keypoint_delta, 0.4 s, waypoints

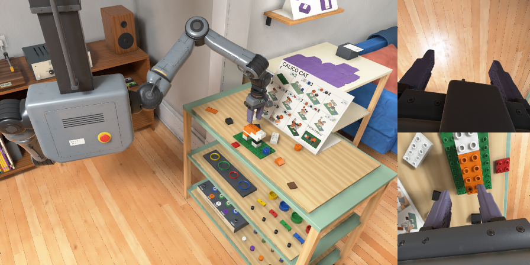R 277 844 1170, 0 100 -1, -83 -1 -55, 44. L -737 1153 1401, 0 100 0, 95 0 31, 94. Base. Camera 1755, 2 62 78, 100 -2 0

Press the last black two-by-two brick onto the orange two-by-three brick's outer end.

R512486656504500493495500509 L500500500 B500500500
